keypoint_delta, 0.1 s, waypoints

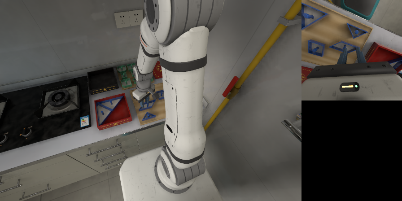R -34 606 436, -1 100 0, -71 0 -71, 28. Base. Camera 688, 0 80 60, 100 0 0

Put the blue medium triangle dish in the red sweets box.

R594502515507499495499500504 B500500500
